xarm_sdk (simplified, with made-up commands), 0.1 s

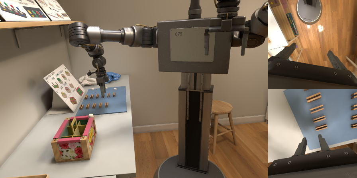R 142 -563 129, 0 0 -100, -92 -38 0, 40. L 356 150 439, 0 0 -100, 0 100 0, 110. Base. Camera 1134 149 576, -84 -41 -34, -41 91 -8
right.set_servo_cartesian([142.2, -562.8, 128.7, -179.8, 0.1, -67.4])
right.set_gripper_position(308)
left.set_servo_cartesian([356.0, 150.0, 438.9, -180.0, 0.0, -179.9])
left.set_gripper_position(850)
base.move(0.0, 0.0, 0.0)

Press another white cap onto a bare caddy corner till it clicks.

right.set_servo_cartesian([84.0, -583.9, 122.5, -180.1, 0.1, -67.4])
left.set_servo_cartesian([356.2, 150.3, 439.0, -180.0, 0.0, -179.9])
